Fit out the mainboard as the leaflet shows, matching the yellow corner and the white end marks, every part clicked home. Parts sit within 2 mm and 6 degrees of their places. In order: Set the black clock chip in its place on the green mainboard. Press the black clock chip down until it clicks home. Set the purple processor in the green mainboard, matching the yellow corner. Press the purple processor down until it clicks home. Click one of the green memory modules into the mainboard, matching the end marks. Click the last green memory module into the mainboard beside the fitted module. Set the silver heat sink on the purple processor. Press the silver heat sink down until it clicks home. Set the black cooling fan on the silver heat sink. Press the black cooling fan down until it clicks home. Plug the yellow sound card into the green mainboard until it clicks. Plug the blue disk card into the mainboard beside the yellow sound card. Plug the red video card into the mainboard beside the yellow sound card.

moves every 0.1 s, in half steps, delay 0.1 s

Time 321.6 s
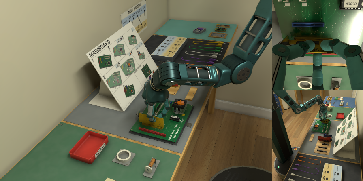C532 R508666461497600505556506417014t500485653i513508653m487508653e581620465

R504450519t500490500i508505500m492505500
R510454560
R519476601499500498500t500495500
R527490628497500497500
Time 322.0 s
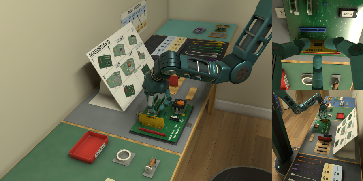C532 R510658472497600504556505417031t500475653i521512653m479512653e583622470

R526494634497500497500
R526498632
R527498630499500498500
R527498630499500498500
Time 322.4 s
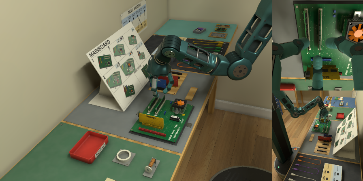C532 R516657499499600502556502417033t500475653i521512653m479512653e588625480

R524498631
R525498629499500498500
R523500619
R517514584
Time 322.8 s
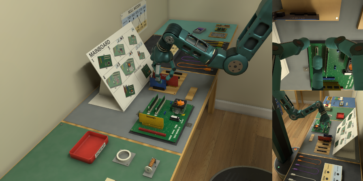C532 R521657525500600500556500417033t500475653i521512653m479512653e588624490

R510526545
R505522515
hold
hold
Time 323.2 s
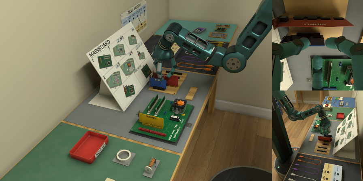C532 R523660531500600500556500417033t500475653i521512653m479512653e590624492

hold
R498508500t500503500i497498500m503498500
R498516500t500505500i495497500m505497500
R498522500t500505500
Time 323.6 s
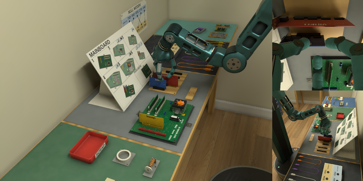C532 R522662531500600500556500417028t500477653i519511653m481511653e590625491

R498522500t500505500i495497500m505497500
R500518500t500505500i495497500m505497500
R500512500t500505500i495497500m505497500
R502508500t500505500i495497500m505497500
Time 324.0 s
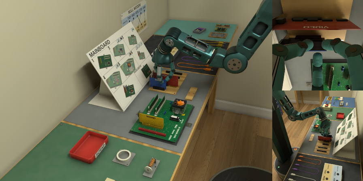C532 R522665531500600500556500417017t500483653i514508653m485508653e590625491

Rt500505500i495497500m505497500
R500500500t500505500i495497500m505497500
Rt500505500i494497500m505497500
Rt500505500i494497499
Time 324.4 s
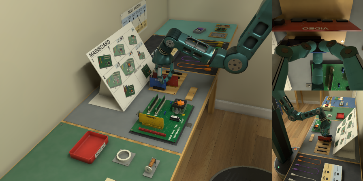C532 R522666531500600500556500417005t500489653i509505653m490506653e591625491

Rt500506500i499499499m501499499
Rt500508495i488493492m513493492
Rt500524483i469482473m532481473
Rt500535469i457475450m544474450
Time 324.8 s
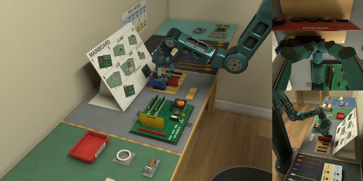C532 R522666531500600500556500417000t500493653i507504653m491505653e591625491

Rt500538465i456475443m546474442
R500498500t500537466m545474443
R500490500t500536467i457475444m545474444
R500478500
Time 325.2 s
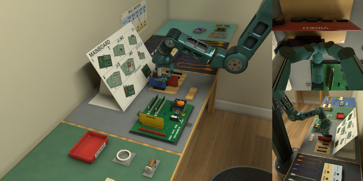C532 R522666531500600500556500417000t500495651i505503651m493504652e591625491

R499468494
R496460481
R491454451
R486454421
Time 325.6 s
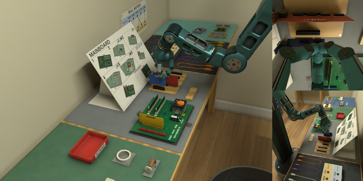C532 R522658527500600500556500417000t500495651i505503652m493504652e589624490

R482460395
R481470382
R480482378
R480494378
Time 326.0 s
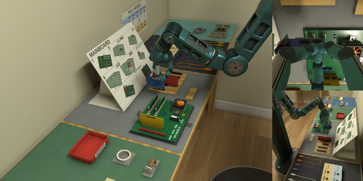C532 R518652507500600501556501417000t500495651i505503652m493504652e587624484

R482506378
R481514380
R480522386
R483530397
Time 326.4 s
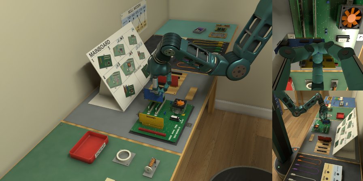C532 R514653482500600501556501417000t500495651i505503652m493504652e584623475

R488536427
R493534461
R497522485
hold
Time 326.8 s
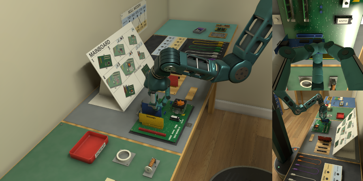C532 R511660469500600501556500417000t500495651i505503652m493504652e582622469

hold
hold
R502504500
R504508501498500501500
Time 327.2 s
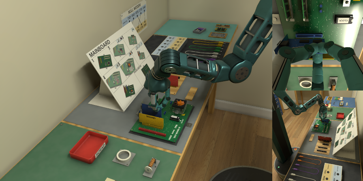C532 R511661468500600500556500417000t500495651i505503652m493504652e583622469

R504512501
R502512500
R500514500
R500514500
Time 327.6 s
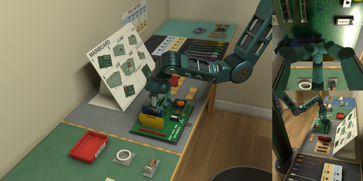C532 R512663469500600499556500417000t500495651i505503652m493504652e584622469

R500510500
hold
hold
R500512500
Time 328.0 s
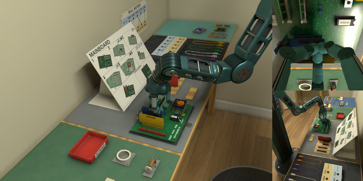C532 R512664468499600499556500417000t500495650i505503651m493504652e584623470

R500518500
R502524500
R502530500i457475445m545474444
R502530500
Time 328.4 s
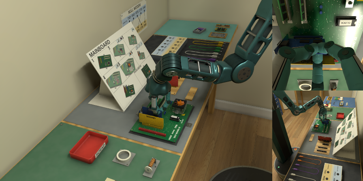C532 R512664469498600499556501417000t500495650i505503651m493504652e584623470

Rt500535468
R500520498
R502508499
R502500499
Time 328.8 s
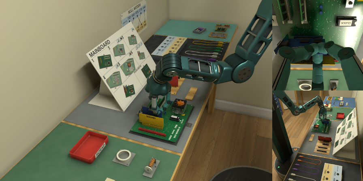C532 R512664469499600499556500417000t500495650i505503651m493504652e584623470

R502496499
R502494499
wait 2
Rt500532472i459477451m542476451
Rt500518487i474485477m528484476
Rt500498499i498499496m504498496
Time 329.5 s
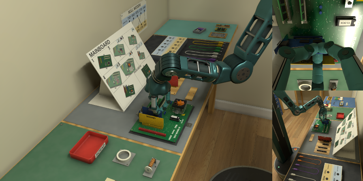C532 R512664469500600499556500417000t500494650i505503651m493504652e584623470

Rt500491502i508505501m494503500
Ri509505501m494504500
Rt500493502i509505502m494503501
R500500500i505503501m497502501
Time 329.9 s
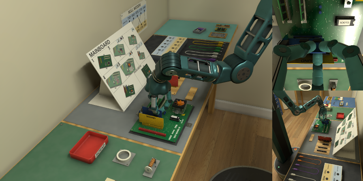C532 R512664468499600499556500417011t500486652i512507652m488507652e584623470

Ri501500500m500500501
hold
Rm501499500
hold
hold
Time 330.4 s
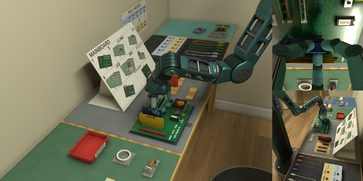C532 R512664469500600499556500417015t500484652i514508652m487508653e584623470

R503472507t500495500i504503500m495503499
R505450522t500491500i508504500m492505499
R512454562m492504500
R521476604
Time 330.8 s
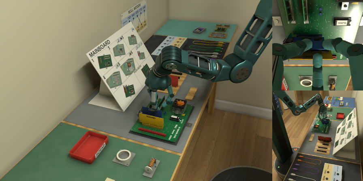C532 R513656474499600499556500417029t500477652i519511652m481511652e584623471

R527492630
R528496634
R530498634
R528496632
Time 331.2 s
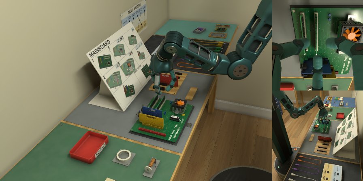C532 R518655498499600499556499417033t500475652i521512652m479512652e588625479

R528496634
R528498634504500499500
R527498630
R525502619
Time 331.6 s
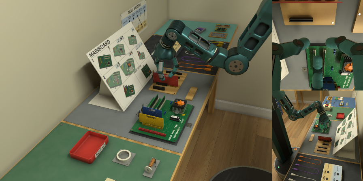C532 R525655528500600500556500417033t500475652i522512652m479512652e590625491

R519514587
R509526547
R504520517
hold
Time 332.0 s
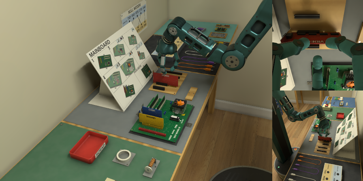C532 R528658541500600500556500417033t500475652i522512652m479512652e591624495

hold
hold
R498510500t500503500i498499500m502499500
R496520499t500505500i496498500m504497500
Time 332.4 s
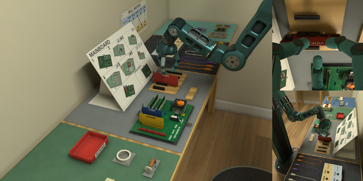C532 R528658541500600501556501417033t500475652i522512652m479512652e591624495

R496526499498502500500t500505500
R496524499t500505500i496498500m505497500
R498520501t500505500i496498500m505497500
R500514500t500505500i496498500
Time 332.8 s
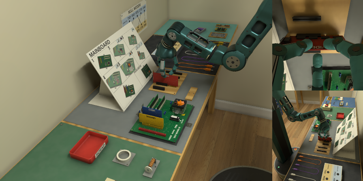C532 R527663541500600500556500417022t500481652i518510652m483510653e591624495

Rt500505500i496498500m505497500
R500502500t500505500i496498500m505497500
Rt500505500i496498500m505497500
Rt500505500i496498500m505497500
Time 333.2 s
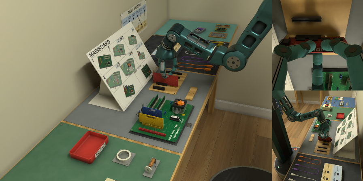C532 R527665541500600500556500417009t500488653i513507652m490506653e592625495

Rt500505500i496497500m505497500
Rt500500499i496497500m501499499
Rt500499499i495497500
Ri495497499
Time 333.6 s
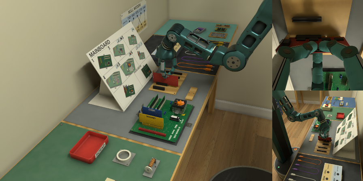C532 R527665541500600500556500417005t500489652i509505653m490506653e592625495

Rt500501500i498499499m503498499
Rt500517491i479488485m523487485
R500498500t500526484i470483473m533481473
R500488500t500525483i469482471m534481470
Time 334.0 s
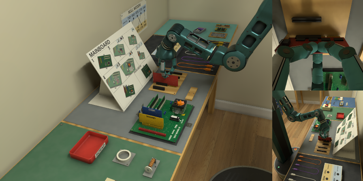C532 R527665541500600500556500417000t500493651i506503652m492505652e592625495

R500476498t500527480i466480466m537479464
R496460489t500527479i466480465m537479463
R492446471t500528479i465480464m538478462
R483432441t500528478i464479462m538478460
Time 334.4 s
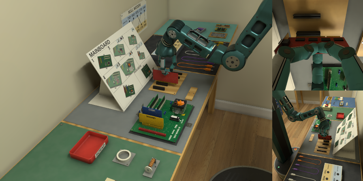C532 R526659539500600500556500417000t500494650i505503651m492504652e591624495

R476426410t500530476i463478459m540477457
R472428391t500533472i460477452m542475450
R469434380t500535468i458476446m544475444
R468450373t500535469
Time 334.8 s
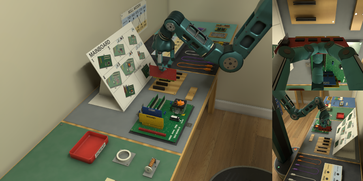C532 R522644521500600500556500417000t500495650i505503651m493504652e585623491

R465466368i458476447m544475445
R464484366
R464494364
R467498363
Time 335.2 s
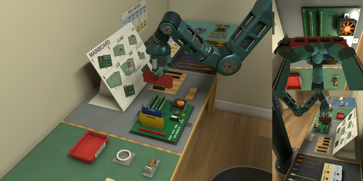C532 R513638490500600500556500417000t500495650i505503651m493504652e577619477

R464500364
R466510367
R466526373
R473560397
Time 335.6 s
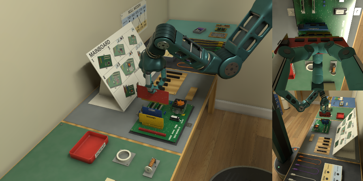C532 R507640466500600500556500417000t500495650i505503651m493504652e572616467

R482590430498502501500
R492590465
R498570489
R500538502
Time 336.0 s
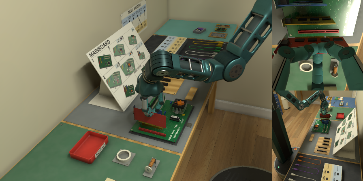C532 R503657453500600500555500416000t500495650i505503651m493504652e573615461

R501514502
hold
hold
R500504502499498498500
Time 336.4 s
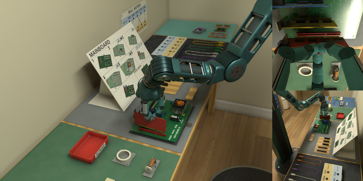C532 R504659453500600499555500416000t500495650i505503651m493504652e574615461

R501510502495496497500
R501512502
R501514502
R502514500
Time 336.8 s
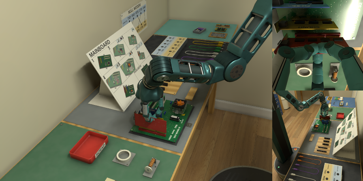C532 R504661453501600497556497417000t500495650i505503651m493504652e574616462

R502514500
hold
R500504500
R500504500500500498500
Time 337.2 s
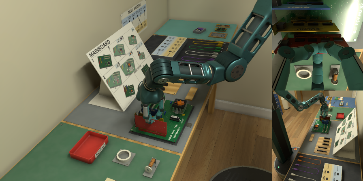C532 R504663453501600497556497417000t500495650i505503651m493504652e574616462

hold
hold
R500512500
R500518500
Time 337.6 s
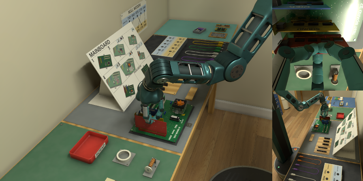C532 R504663453502600497556497417000t500495650i505503651m493504652e574616462

R502524500
R502530500
R500532500
Rt500534470
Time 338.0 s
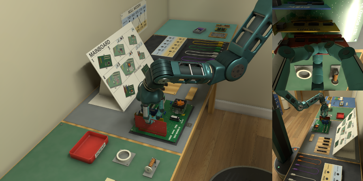C532 R504663453501600497556497417000t500495649i505503651m493504651e574615462

R502520500m544475446
R502510500
R500502500
R502498500
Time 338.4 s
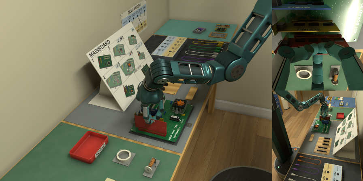C532 R504663453501600497556497418000t500495649i505503651m493504651e574616462

R502496499
hold
hold
hold
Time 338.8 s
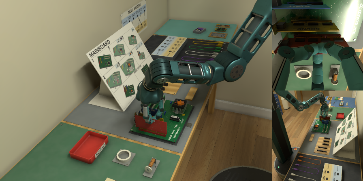C532 R504662453502600497556497417000t500495649i505503651m493504651e574616462

R500492500
R500484500
R500482500
R500486500
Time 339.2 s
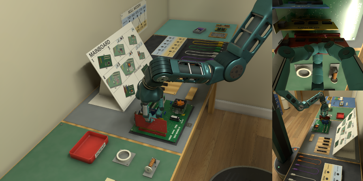C532 R504660453502600497556497417000t500495650i505503651m493504651e574615462

R500492502
hold
hold
hold
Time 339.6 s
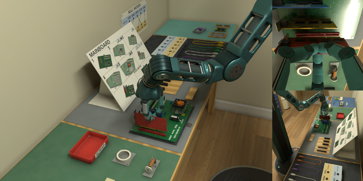C532 R504659453502600497556496417000t500495650i505503651m493504651e573615462

R502504499501498502500
R502510499503498505500
R502512499
R500514500500500502500
R500514500
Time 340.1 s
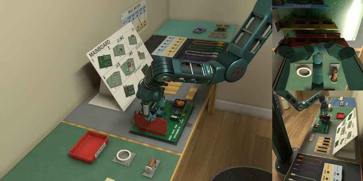C532 R504661453500600499557499418000t500495650i505503651m493504651e575616462

R500514500
R500508500
R500504500
hold
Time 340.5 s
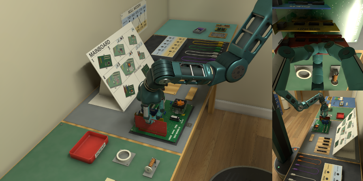C532 R504663453500600498557499418000t500495649i505503651m493504651e575616462

hold
R500512500
R500520500
R502528500
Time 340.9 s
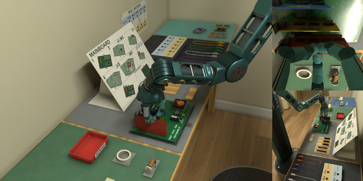C532 R504663453499600498557499418000t500495649i505503651m493504651e575616462

R502536500
R500538500
hold
R500522498
